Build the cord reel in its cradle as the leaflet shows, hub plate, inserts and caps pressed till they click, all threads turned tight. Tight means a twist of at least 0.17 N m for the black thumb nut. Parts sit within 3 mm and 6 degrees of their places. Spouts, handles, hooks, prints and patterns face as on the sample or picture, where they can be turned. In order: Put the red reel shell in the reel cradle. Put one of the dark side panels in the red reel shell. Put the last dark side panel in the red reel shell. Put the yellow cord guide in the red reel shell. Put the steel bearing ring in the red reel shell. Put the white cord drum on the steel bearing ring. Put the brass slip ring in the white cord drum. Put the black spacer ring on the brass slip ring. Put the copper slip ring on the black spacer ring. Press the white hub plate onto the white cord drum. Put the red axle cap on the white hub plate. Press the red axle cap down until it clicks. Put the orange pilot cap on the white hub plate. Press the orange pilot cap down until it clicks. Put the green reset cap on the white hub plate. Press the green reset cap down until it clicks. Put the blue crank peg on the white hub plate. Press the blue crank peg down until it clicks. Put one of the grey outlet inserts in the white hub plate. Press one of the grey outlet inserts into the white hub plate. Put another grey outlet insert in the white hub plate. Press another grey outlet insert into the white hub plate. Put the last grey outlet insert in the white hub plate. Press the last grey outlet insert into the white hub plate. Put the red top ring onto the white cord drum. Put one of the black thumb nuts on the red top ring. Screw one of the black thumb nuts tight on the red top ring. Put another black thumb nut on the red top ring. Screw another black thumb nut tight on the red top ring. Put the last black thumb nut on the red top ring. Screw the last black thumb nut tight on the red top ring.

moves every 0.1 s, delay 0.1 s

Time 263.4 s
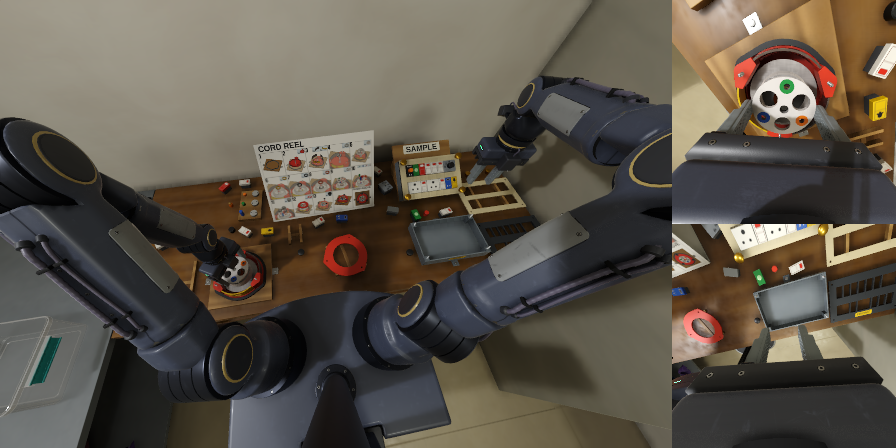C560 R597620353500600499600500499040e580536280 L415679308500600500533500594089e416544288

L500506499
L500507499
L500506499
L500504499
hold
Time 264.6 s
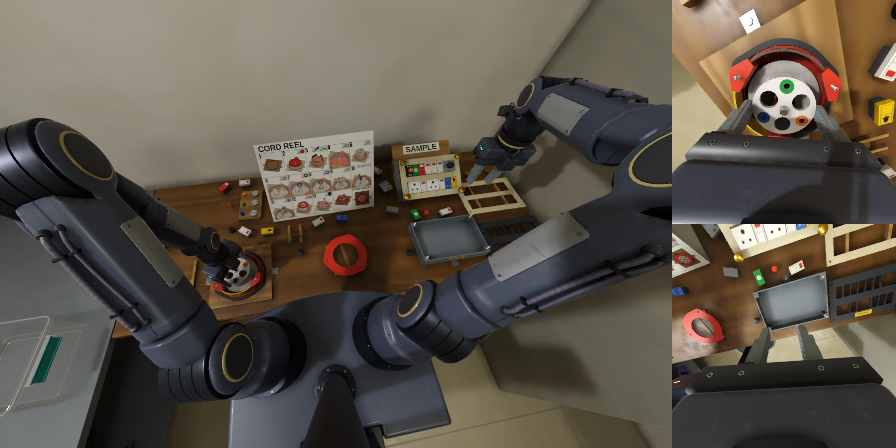C560 R597620353500600499600500499040e579537281 L415682308500600500533500594089e416547293

L499514499
hold
L499511499
L499506499
L499502499
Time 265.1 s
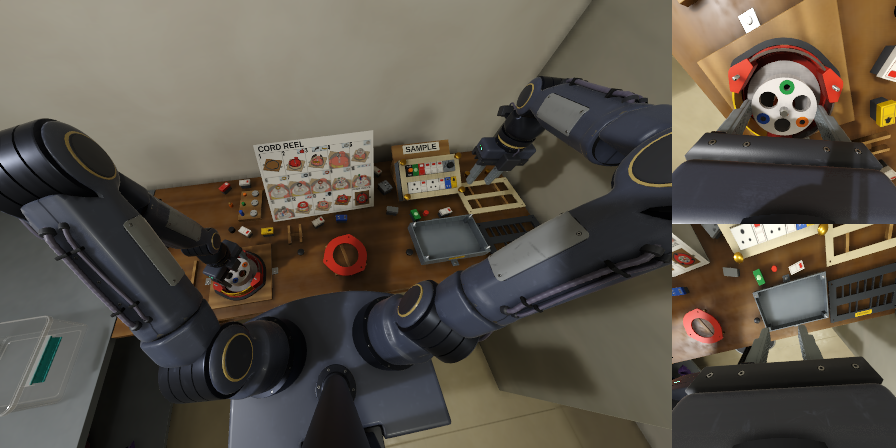C560 R597620353500600499600500499040e579537281 L415683308500600500533500594089e415548294

L499498499
L499494499
L500493499
L500495499
L500497499
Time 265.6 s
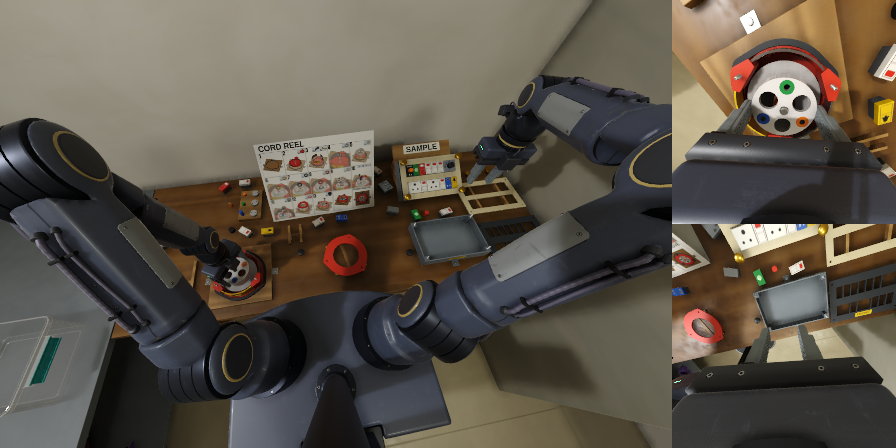C560 R597620353500600499600500499040e580536280 L415681308500600500533500594089e416546292

hold
hold
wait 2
L500501499
L500502499
L500503499
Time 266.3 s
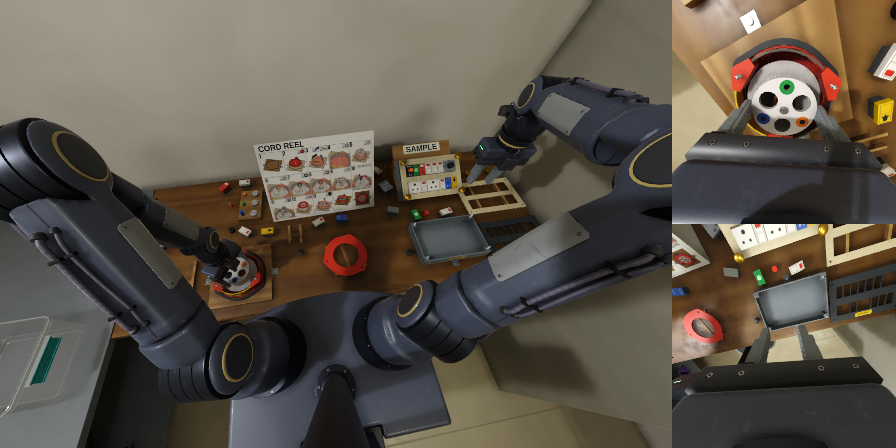C560 R597620353500600499600500499040e580536280 L415682308500600500533500594089e416546291

L500504499
L499504499
L499502499
hold
hold
L500501499500500500511
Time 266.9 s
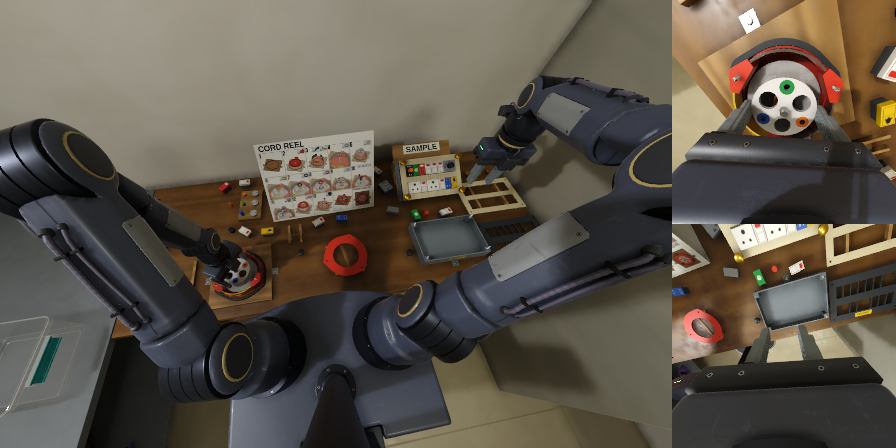C560 R597620353500600499600500499040e580536280 L415683308500600500533500594089e416548293

hold
hold
hold
hold
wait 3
L500494500
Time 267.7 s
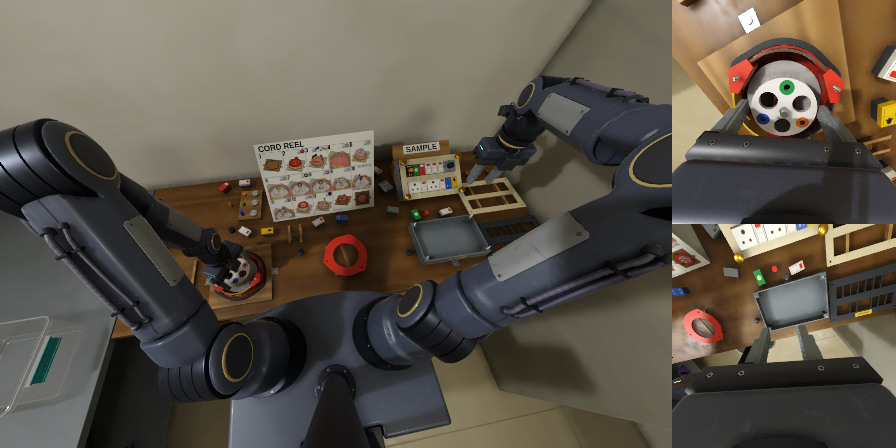C560 R597620353500600499600500499040e580536280 L415684308500600500533500594100e416548294

L500487500
L499476499
R500500499 L497469500e499480465
R499504500501501500500 L496471502e498483468
R498510502501502500500 L495479503500501500500e498490477
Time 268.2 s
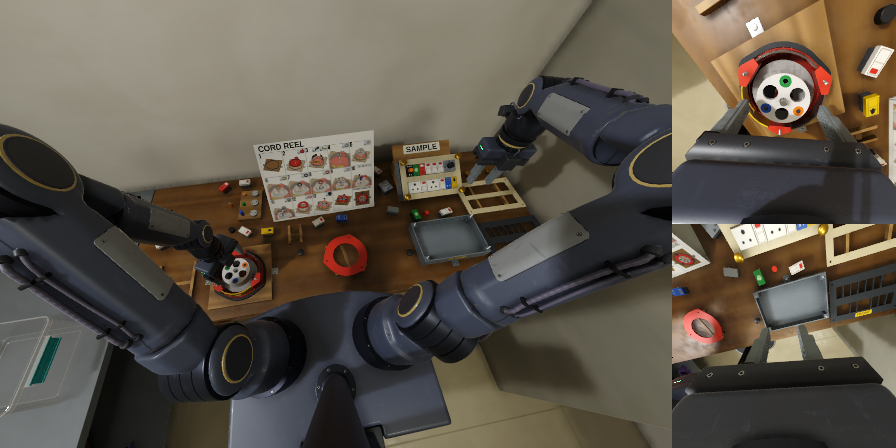C560 R597620353500600500600500499040e580536281 L414672308500600500533500594100e416541283

R498521507500503500500 L495484504500504500500e497493484
R497531510500505500493 L494486504500508500500
R496540512500506500500e513514522 L490481508500512500500
R496543513500507500500 L485475511500514500500
R496545514500508500500 L481469513500516500500
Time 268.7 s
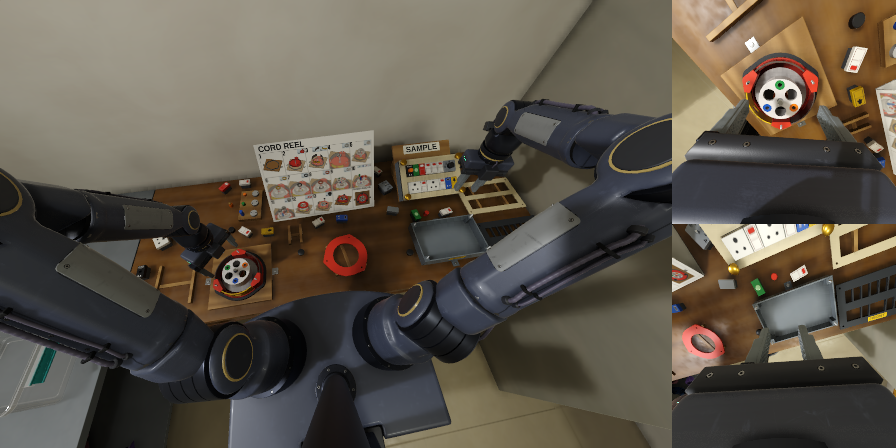C560 R595636358500600499600500490036e583541288 L410662312500600500546500589100e414537272

R495547515501507499500 L479465516500518500500
R495545515501507499500 L479465516500518500500
R495545514500507500500 L479465516500518500500
R496546515500507500500 L478464517500518500500
R496545514501508500500 L479465516500518500500
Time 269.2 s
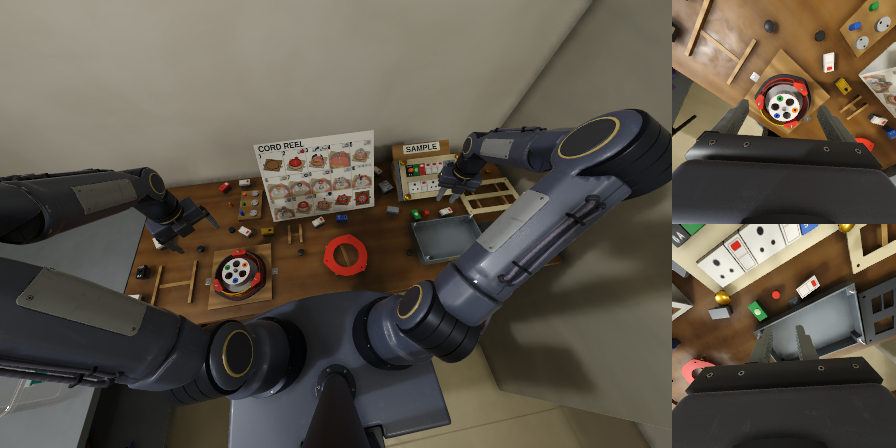C560 R593662366500600499597500477033e588552304 L399643321500600500573500569100e412535262

R495543514501507500500 L478463517500519501500
R496538512501506500500 L479464516500518501500
R498527508501505500500 L481468514500516500500
R498518505 L483473512500514500500
R499510502500501500500e502510506 L488480508500510500500
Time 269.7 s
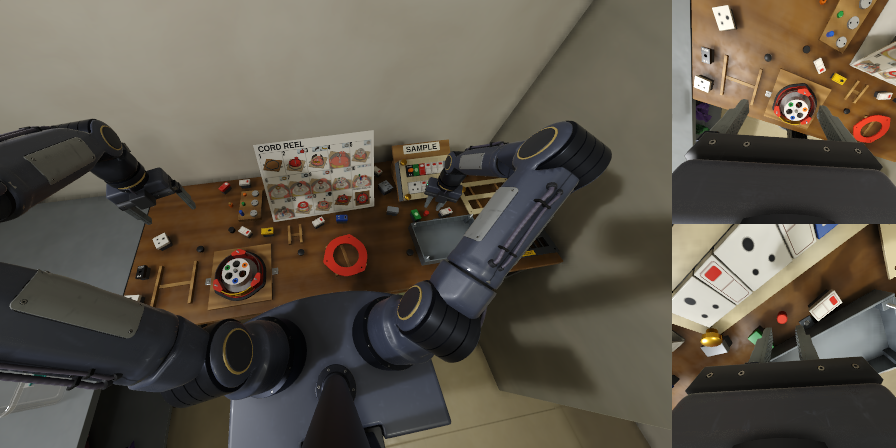C560 R591682373500600500594500466033e589566318 L388625330500600500591500541100e411535261

R500505500e503507503 L493488505500506500500
R500503499 L496494502500503500500
hold
hold
hold
hold
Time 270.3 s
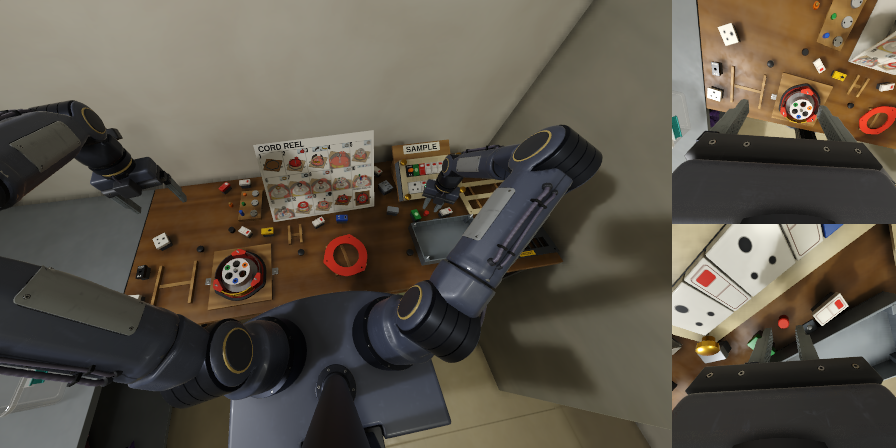C560 R591685373500600500594500465033e590569320 L385620332500600500594500534100e411535263

hold
hold
hold
hold
R501500500
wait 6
R499504499
R499509499
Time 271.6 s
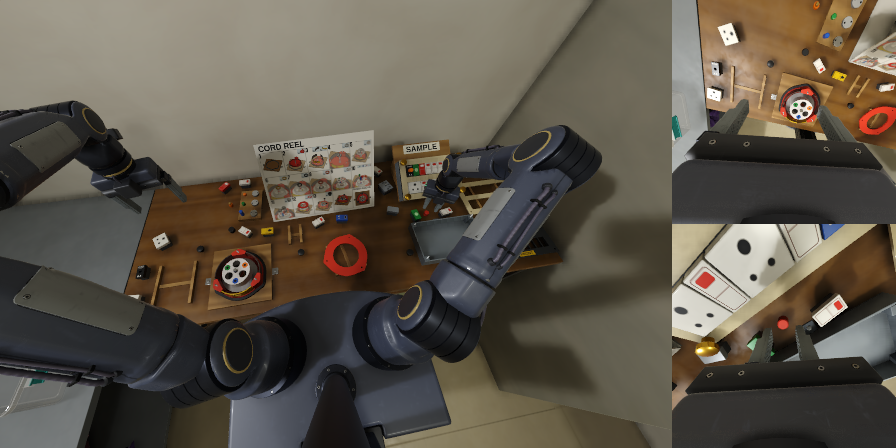C560 R591685374500600500594500465033e590569320 L385620332500600500594500534100e411535263

R499515499
R499519499
R500516499
R500510499
R500504500
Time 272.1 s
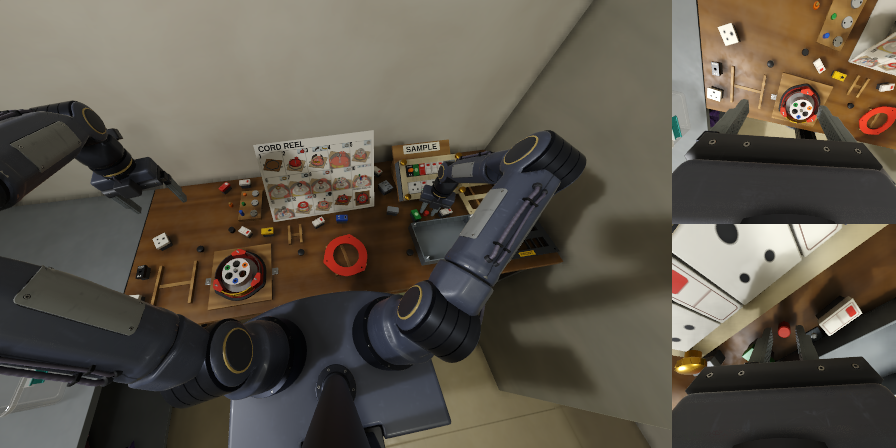C560 R591693373500600499594500465033e590575323 L385620332500600500594500534100e411535262

hold
hold
R500499499500500500478
hold
hold
hold
